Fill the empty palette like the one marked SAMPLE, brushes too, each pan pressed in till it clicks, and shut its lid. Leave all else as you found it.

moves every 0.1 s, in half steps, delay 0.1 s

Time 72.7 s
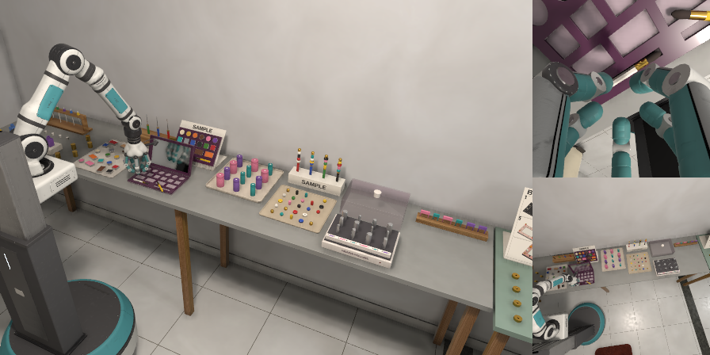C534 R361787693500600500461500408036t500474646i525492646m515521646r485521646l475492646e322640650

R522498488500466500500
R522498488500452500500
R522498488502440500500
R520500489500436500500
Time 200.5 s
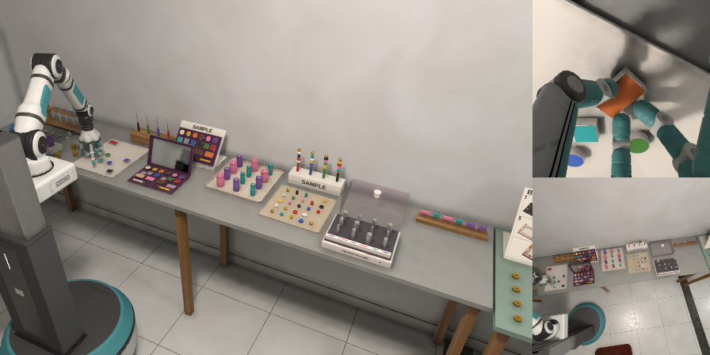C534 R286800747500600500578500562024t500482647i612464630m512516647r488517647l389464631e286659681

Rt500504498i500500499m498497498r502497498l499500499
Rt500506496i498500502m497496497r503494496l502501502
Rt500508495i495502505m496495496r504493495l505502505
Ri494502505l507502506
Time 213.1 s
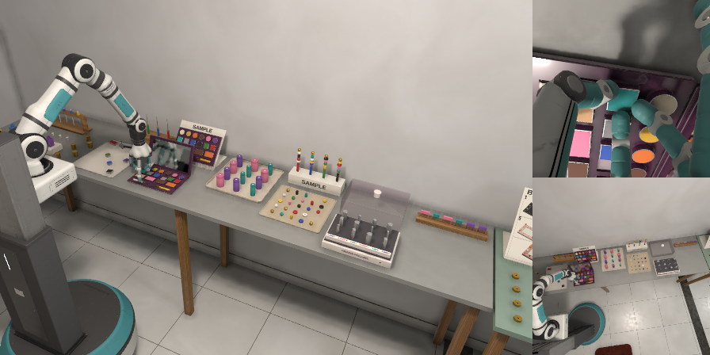C534 R359800712500600500592500538019t500483646i589471645m511514646r489514646l411471645e325654664

R501488498t500496500i513496492m501503500r498503500l484495490
R500480498t500491501i522493485m504507501r495507501l483494489
R493472498t500491501m505508501r495508501
R481470497m504506501l489496491
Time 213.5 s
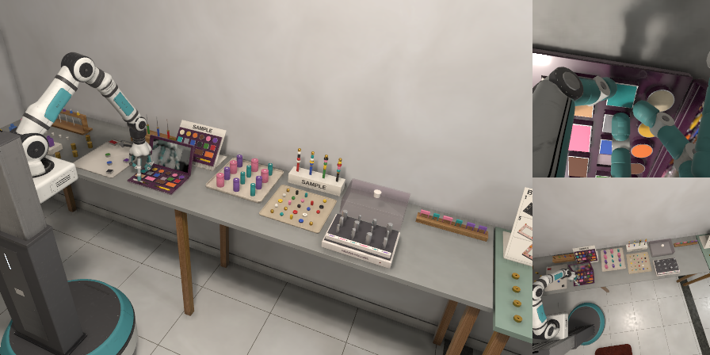C534 R359796712500600500592500538031t500476647i608465633m514519646r486519646l395466636e324651663

R458476496500496500500i505498496l492498493
R432486499500492500500m501501500
R402494498500490500500
R386496496500486500500i501500499
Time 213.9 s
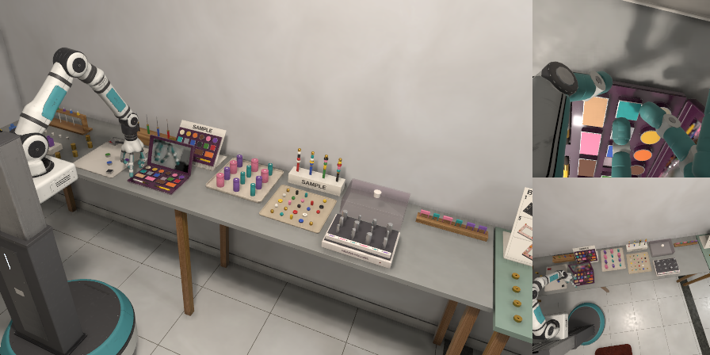C534 R348793712500600500591500542037t500473647i612463630m515522646r485522646l388464629e319647662

R384498497500486500500
R392500497500488500500
R413508497500490502500
R437516497500494502500
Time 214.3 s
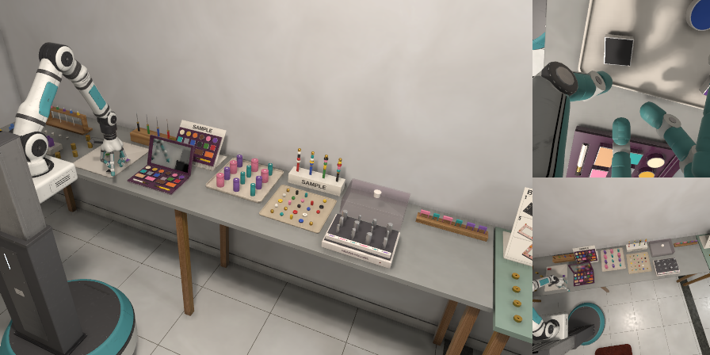C534 R324793712501600500586499550037t500473647i611464631m516522646r485522647l387464629e307643663

R466520496
R487518497
hold
hold
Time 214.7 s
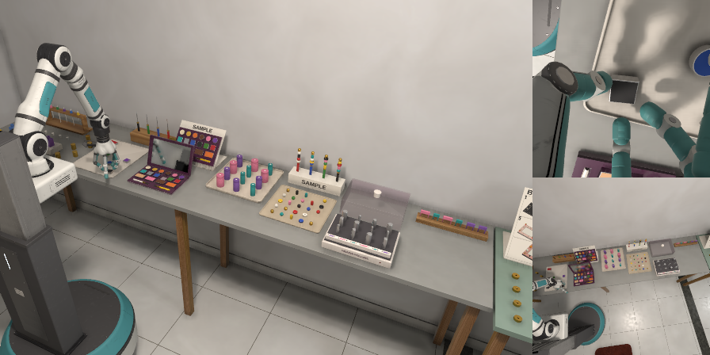C534 R317797712500600500586500552037t500473647i611464631m516522646r485522647l387464629e303645666

hold
R500498498
R500500498500498500500t500502500m499499500r501499500
R500510498500496500500t500506500m497496500r503496500
R501518498500494500500t500509500m495493500r505493500
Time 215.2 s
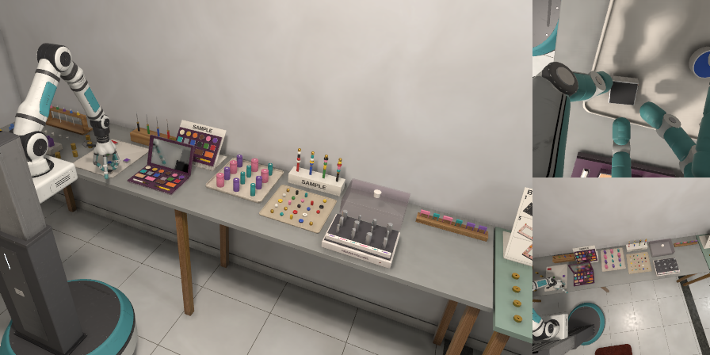C534 R317798712500600500585500552036t500474647i611464631m515521646r485521647l387464629e303645666

R501516498500494500500t500506500m494492500r506492500
R501508498t500506500m497496500r503496500
R500502498t500502500r501498500
Rt500506498i501500499m498497498r502497498l501500501
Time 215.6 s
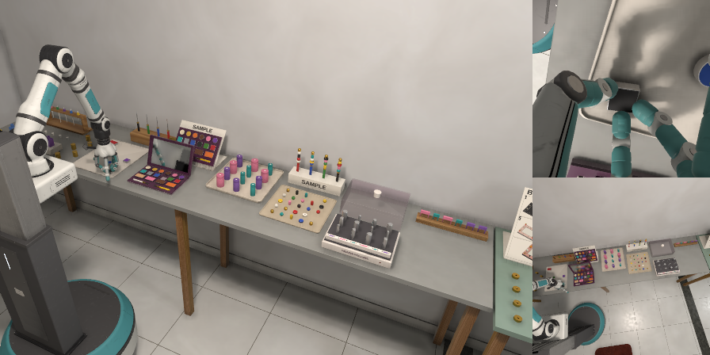C534 R317800712500600500584500555022t500481647i611464631m511515647r489515647l387464629e303647668

Rt500509496i498500501m496494497r504494497l505501504
Rt500510495i495502504m495493496r505493496l506502505
Ri494502505m495493496r505493496l506502505
Ri495502504l506502505
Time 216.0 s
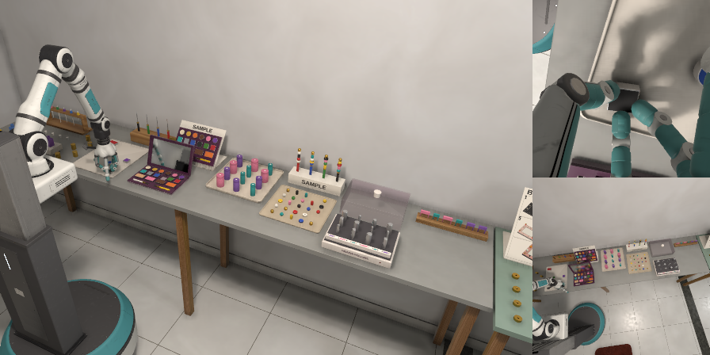C534 R317800712500600500584500555019t500484647i604466637m511515647r489515647l392465633e303647668

R501494496i497501502l506502505
R503486497l506502504
R513468495l506502504
R527456493500502500500i502499499l506502504
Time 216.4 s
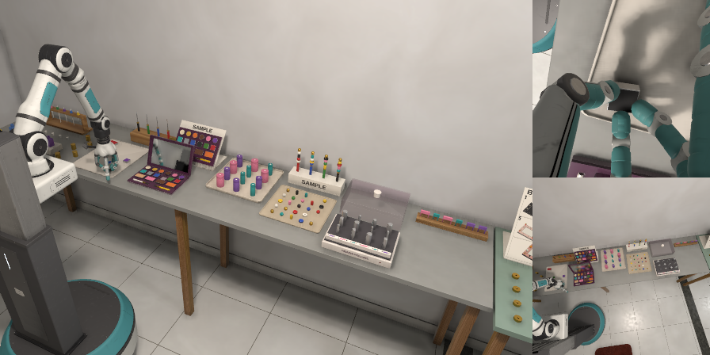C534 R318797712500600500584500555019t500484647i597469642m511515647r489515647l399467638e303645666

R559468487500506500500l507502504
R589486484500508500500l507502504
R607496483500508502500l507502504
R615498481500510500500l506502503
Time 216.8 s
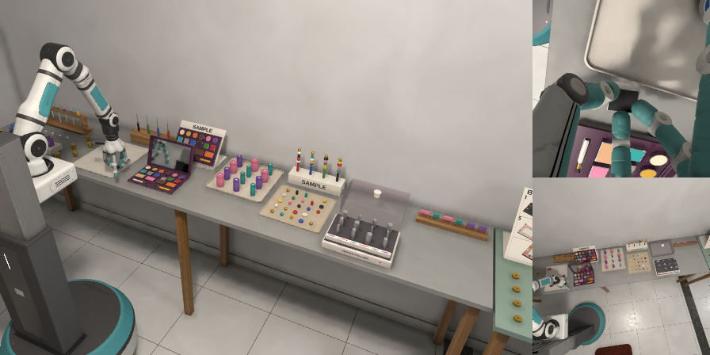C534 R335793709499600500586501551019t500484647i600468640m511515647r489515647l406470643e311643661

R616498479500512498500
R614498479500512498500
R615498481502510500500
R614498479502510500500
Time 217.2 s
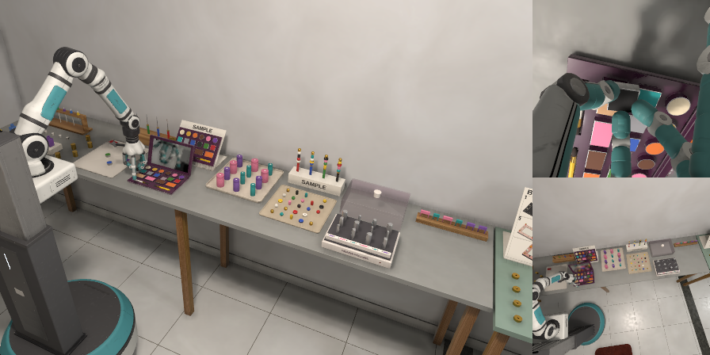C534 R357793705499600500590501544019t500484647i600467640m511515647r489515647l410471645e321646659

R611498480500510498500
R601500483500508498500
R583504485
R563508488500502498500
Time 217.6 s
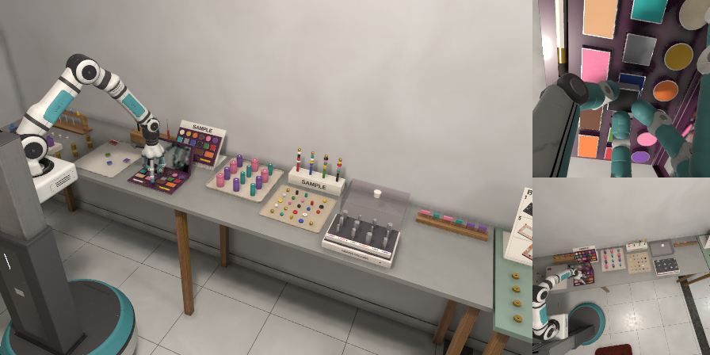C534 R380793702499600500592500538019t500484647i600467640m511515647r489515647l410471645e332651656

R537512493500502498500
R517512496
hold
R500500498
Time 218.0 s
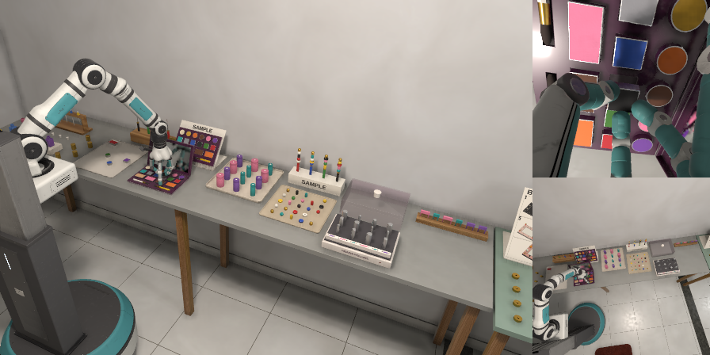C534 R387796700500600500593500537019t500484647i600467640m511515647r489515647l410471645e338656656

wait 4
R498498499
hold
hold
hold
R498506499
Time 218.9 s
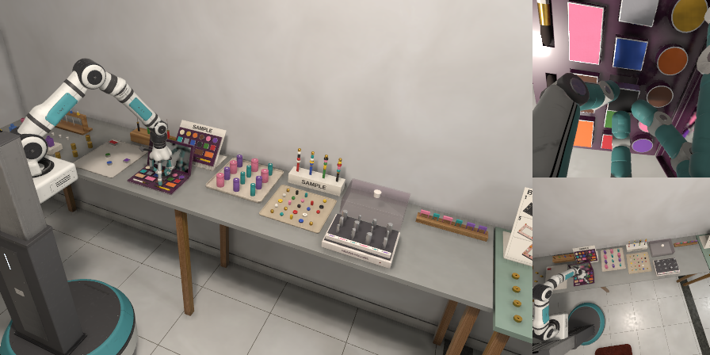C534 R387796700500600500593500537019t500484647i600467640m511515647r489515647l410471645e337656656

R496512499
R496512499
R500510498
R500512498
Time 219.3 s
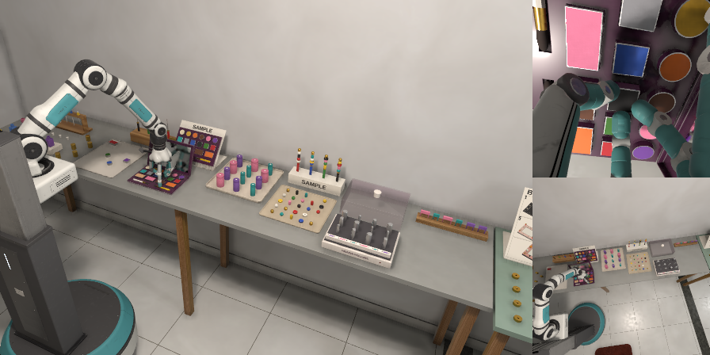C534 R386798700500600500593500537019t500484647i600467640m511515647r489515647l410471645e338657656

R500514498
R498518499
R498524499
R498524499
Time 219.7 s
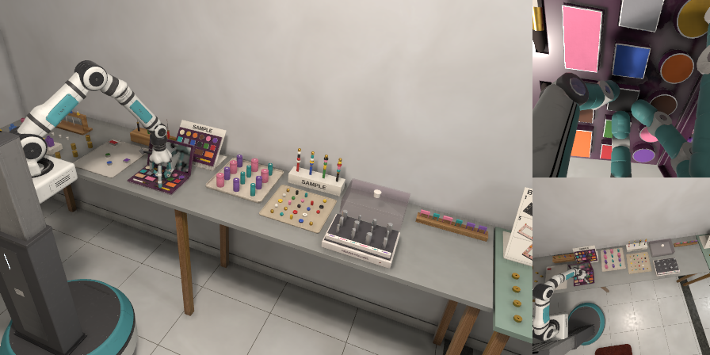C534 R387799700500600500593500537019t500484646i600467640m510515646r489514647l410471645e339658657

hold
hold
R498510499t500507497m496495497r504495497l498499499
R498498499t500499499i506498496m501501499r500501499l490497495
R498490499t500490500i510497492m505507500r495507500l483494490
